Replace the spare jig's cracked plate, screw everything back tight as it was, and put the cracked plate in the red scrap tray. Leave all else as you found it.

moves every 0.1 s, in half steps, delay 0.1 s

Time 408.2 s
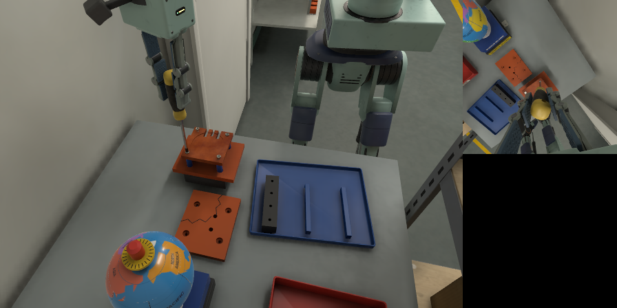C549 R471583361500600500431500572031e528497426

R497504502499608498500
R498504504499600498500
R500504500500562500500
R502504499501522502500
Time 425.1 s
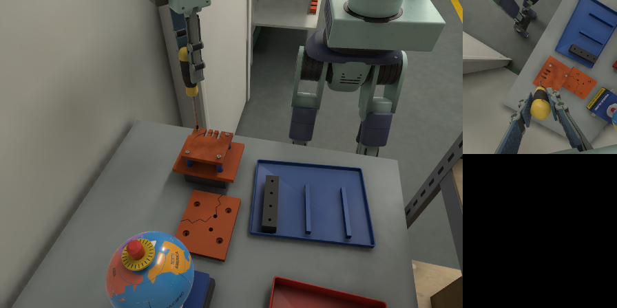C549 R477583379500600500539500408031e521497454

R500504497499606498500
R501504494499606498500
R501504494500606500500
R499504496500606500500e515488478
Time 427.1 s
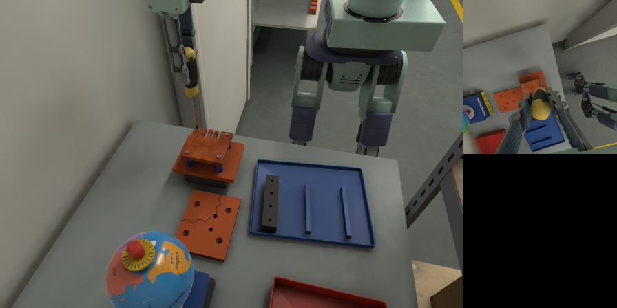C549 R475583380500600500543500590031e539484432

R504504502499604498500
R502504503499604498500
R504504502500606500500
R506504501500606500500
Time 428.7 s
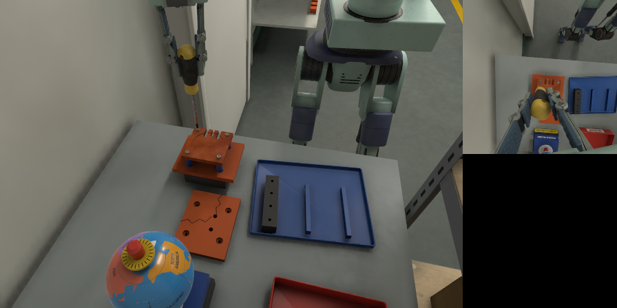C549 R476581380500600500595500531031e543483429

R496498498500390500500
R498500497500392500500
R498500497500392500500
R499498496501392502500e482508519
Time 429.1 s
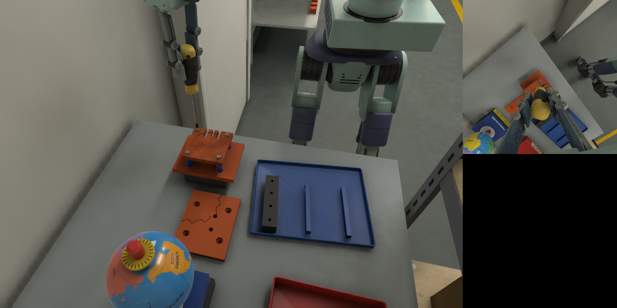C549 R475581380500600500540500592031e540483432

R501498494501392502500
R502500496502390499500
R502500496502392499500
R502500496500392500500
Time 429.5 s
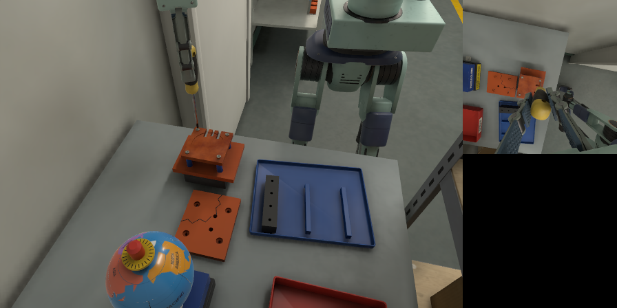C549 R475581378500600500459500591031e536485436

R503500498500392500500e482506522
R503500498501390502500
R503500498501392502500
R506500498502390499500e482512522
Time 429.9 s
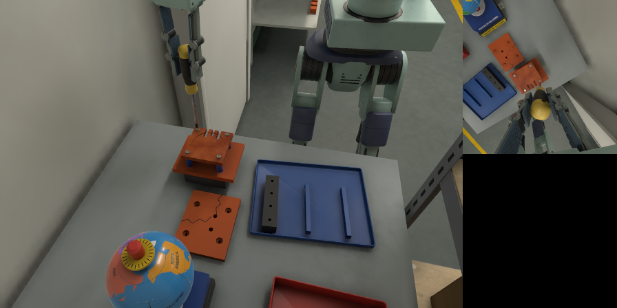C549 R476581378500600500405500531031e533486440

R506500501502390499500
R502500503500392500500
R505500503501392502500
R504500502501390502500e481514525
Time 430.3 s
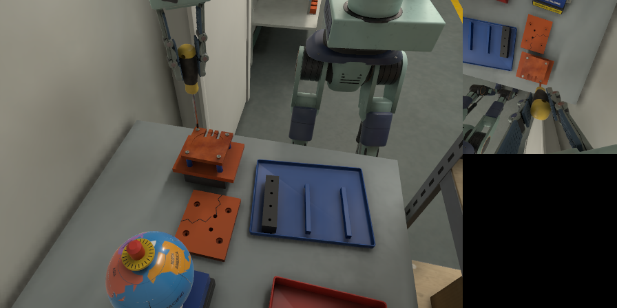C549 R477581378500600500413500451031e529489445

R504500502500388500500
R501500504500392500500
R502500506501390502500
R501500504503392500500e477522523
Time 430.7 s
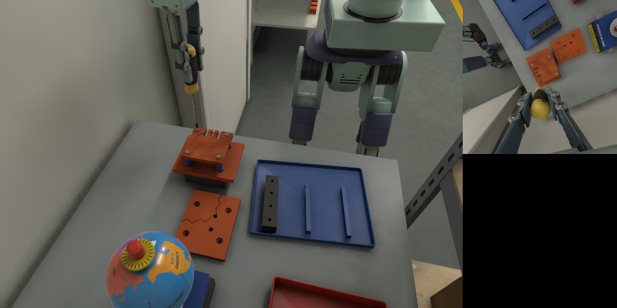C549 R478581379500600500480500402031e525492450

R498500504502392499500
R498500504500392500500
R498500504500390500500
R498500504501398502500e478526517
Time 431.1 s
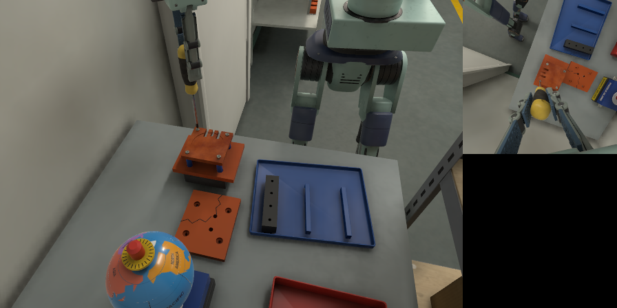C549 R477581380500600500558500419031e520497455

R498500501500436500500
R500500500500480500500
R500498500500496500500
hold
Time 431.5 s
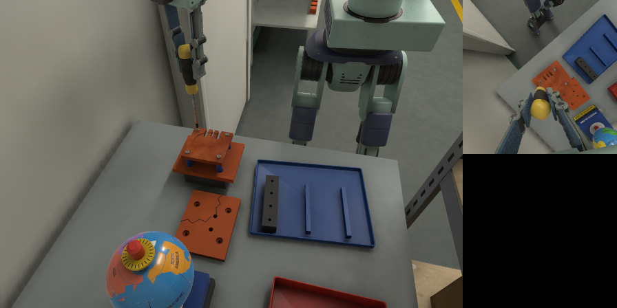C549 R477581380500600500579500439031e518500456

hold
R500504500
R499506498
R499508498
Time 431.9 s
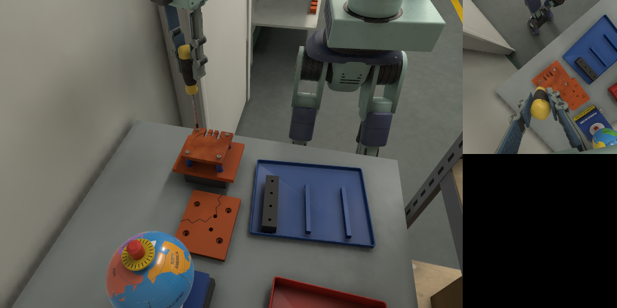C549 R477582380500600500579500439031e518500456

R500510500500508500500
R502508499500544500500
R503504498500582500500
R502504496500600500500
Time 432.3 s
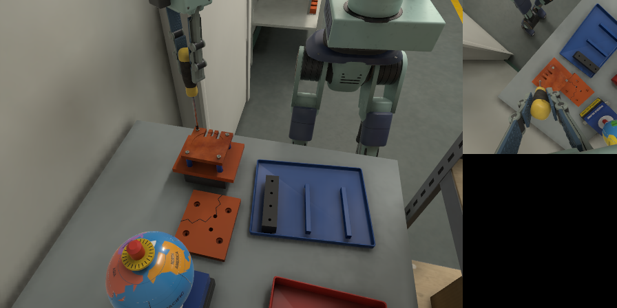C549 R477583380500600500556500417031e520498454

R502504496500606500500e518480481
R502504496500604500500
R499504496499606498500
R499504496499606498500
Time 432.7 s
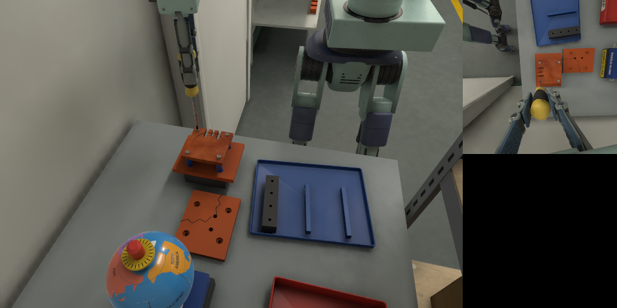C549 R477583379500600500479500402031e524493450

R499504496500604500500
R499504496500606500500e517486479
R498504497500606500500
R496504498499606498500
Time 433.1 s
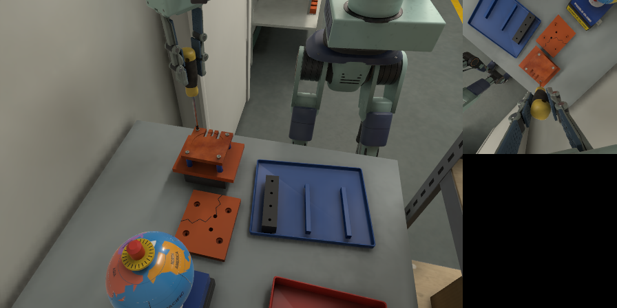C549 R477583378500600500416500445031e528490445

R496504498500606500500
R496504498500606500500
R496504498500606500500e514492482
R496504501498606501500
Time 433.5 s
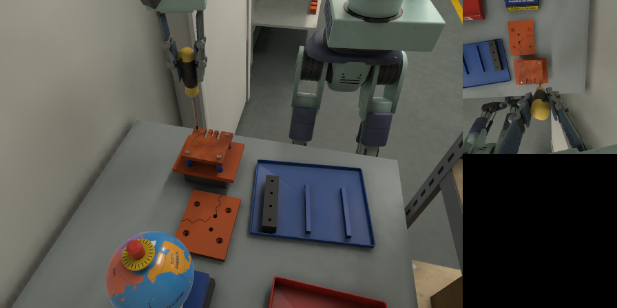C549 R476583378500600500402500522031e532488440

R496504501498606501500
R497504502500604500500
R497504502500604500500
R498504504498604501500e513494487
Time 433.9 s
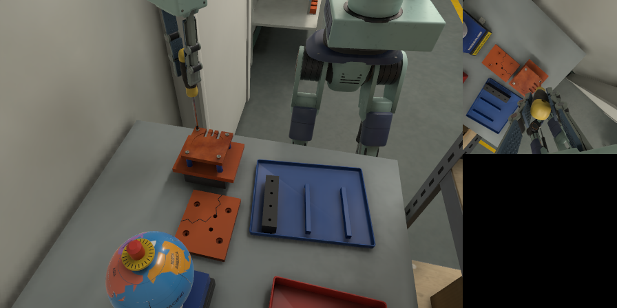C549 R475583378500600500447500585031e535486436

R500504503498606501500
R500504503500606500500
R500504503500604500500
R501504504498604501500
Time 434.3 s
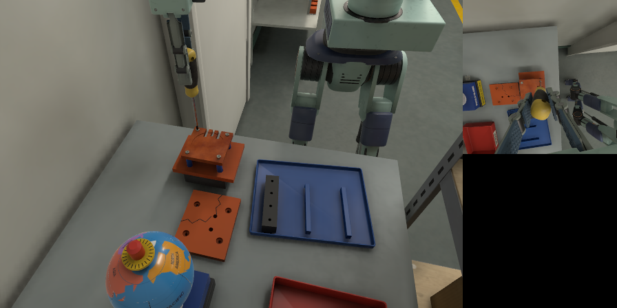C549 R475583379500600500524499597031e538485432

R501504504498606501500
R502504503498606501500e513496487
R503504500500604500500
R503504500498604501500
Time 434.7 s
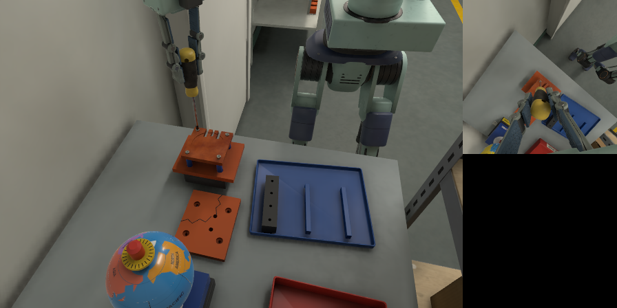C549 R475583380500600500586500551031e542484429

R503504500498604501500
R503504500498604501500
R504504499498606501500
R504504499498604501500e512498486
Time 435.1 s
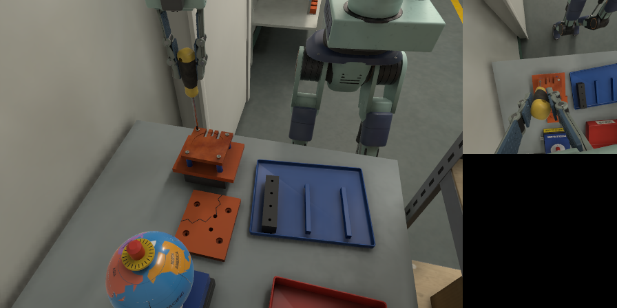C549 R476583380500600500596500474031e546483425

R503502498500596500500
R502496499500552500500
R500488500500500500500
R498488501500446500500
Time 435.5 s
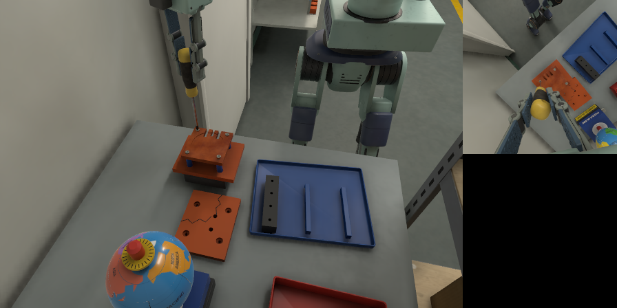C549 R477582380500600500579500439031e547482424

R497496502500408500500
R496500501500392500500
R494500499500390500500e482502522
R494500499501394502500
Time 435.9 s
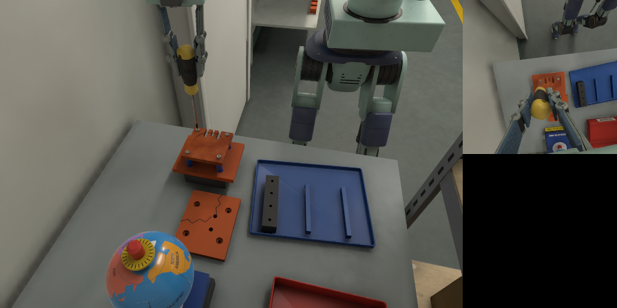C549 R476581380500600500599500511031e544483427

R496500498501392502500
R498498497500392500500
R498498497500390500500
R498500497500390500500e481506521
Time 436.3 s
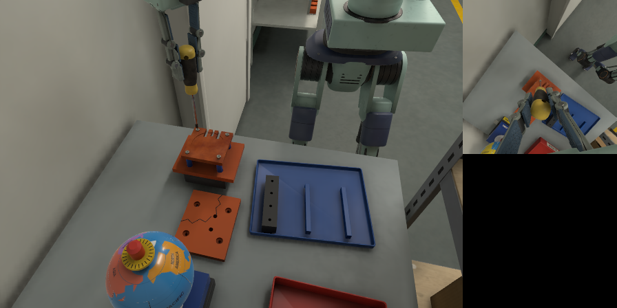C549 R475581380500600500559500581031e541483431

R499500496503392500500
R499500496503388500500
R501500494500390500500
R502500496500390500500e482506522
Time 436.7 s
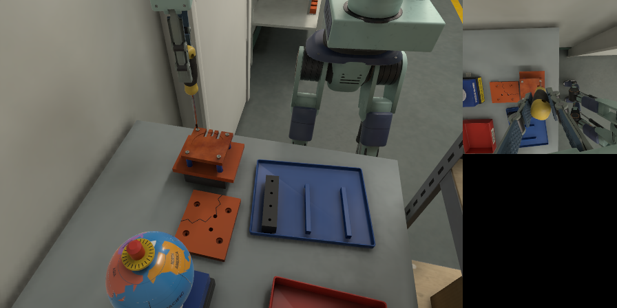C549 R475582378500600500479500598031e537485434

R503498498500392500500
R503500498500390500500
R503500498503390500500
R504500499503392500500e482510519
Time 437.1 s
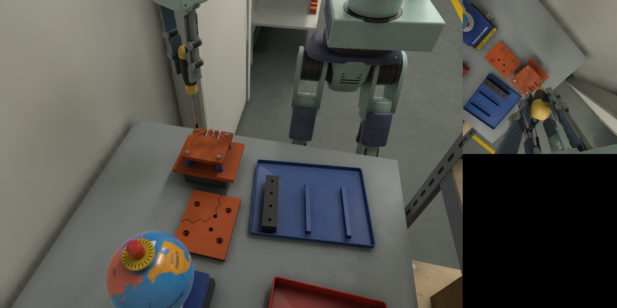C549 R475581378500600500413500550031e534486438

R504500499500392500500
R504500502500390500500
R506500501501390502500
R506500501501390502500e481512525
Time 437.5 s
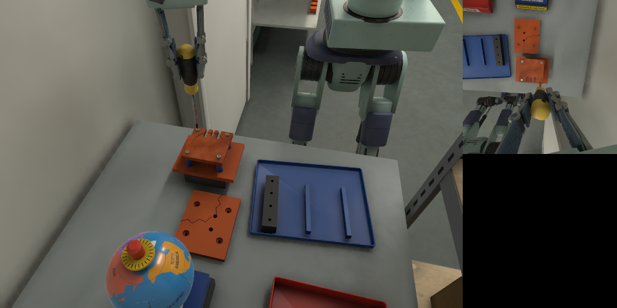C549 R477581378500600500405500469031e531488443

R504500502502392499500
R501500504502390499500
R502500503500388500500
R502500506500390500500e480518526
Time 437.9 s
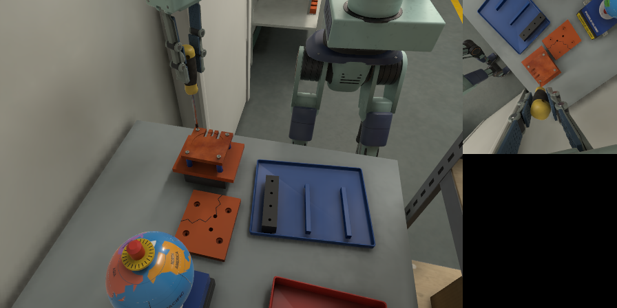C549 R477581378500600500460500409031e526491448

R499500506501392502500
R498500504501392502500
R500500503502392499500e476526521
R498500504502390499500
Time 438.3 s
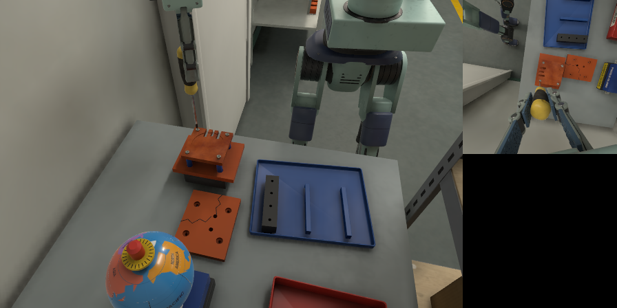C549 R477581379500600500541500409031e521496453

R498500504500400500500
R500498503500434500500
hold
hold
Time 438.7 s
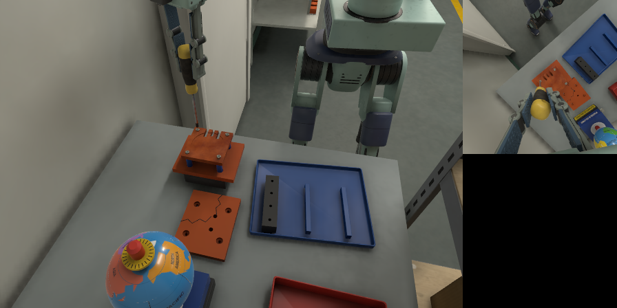C549 R477581380500600500579500439031e519499456

R500500500500500500500
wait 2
R500504497
R500508497
R500510500
